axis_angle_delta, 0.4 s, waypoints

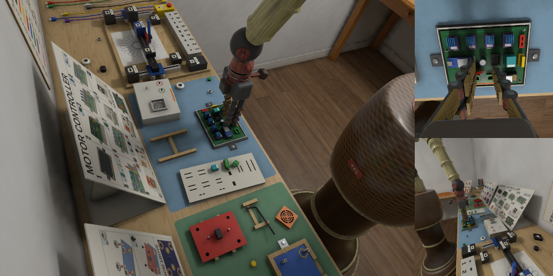R 487 -288 45, 0 0 -100, 12 -99 0, 28. Base. Camera 788 252 755, -24 -54 -81, -96 28 10

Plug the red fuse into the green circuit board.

position: 0.1 0.0 -0.4; gripper: 1.7
